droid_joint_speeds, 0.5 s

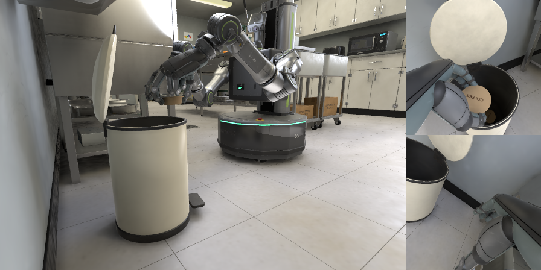R joints 65 -18 83 161 109 -160, 726 72 412, 0 0 -100, 100 0 0, 114, tips 18 -13 147, 25 124 148, 5 125 149, -15 125 145, -33 123 122. L joints 59 41 59 60 -84 5, 838 401 414, -2 -43 -90, -99 10 -2, 56, tips 18 -19 148, 28 -94 149, 8 -92 148, -12 -51 67, -26 -49 61. Torso joints 44. Camera 1123 1018 440, -53 -82 -21, -84 54 -2

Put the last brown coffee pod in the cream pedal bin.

[0.00, 0.00, 0.00, 0.00, 0.00, 0.00, 0.00, 0.000, 0.000, 0.000, 0.000, 0.000, 0.000, 0.000, 0.000, 0.000, 0.000, 0.000, 0.000, 0.000, 0.000, 0.000, 0.38, -0.15, -0.82, -0.02, 0.16, -0.55, 0.63, 0.000, 0.000, 0.000, 0.000, 0.000, 0.000, 0.000, 0.000, 0.000, 0.000, 0.000, 0.000, 0.000, 0.000, 0.000, 0.000]
